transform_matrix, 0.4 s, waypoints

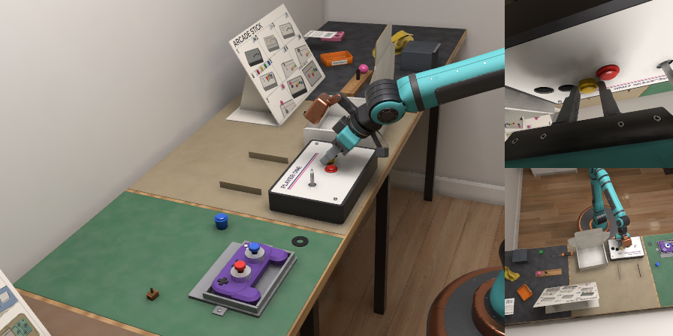R 514 250 925, 62 15 -77, -24 97 0, 32. Base. Camera -313 1335 1680, 62 -61 -49, -73 -68 -8
matrix: -0.744 -0.239 0.624 0.514 -0.183 0.971 0.154 0.250 -0.643 0.000 -0.766 0.925; gripper: 0.032
base: 0.000 0.000 0.000

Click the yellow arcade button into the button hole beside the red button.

gripper: 0.047
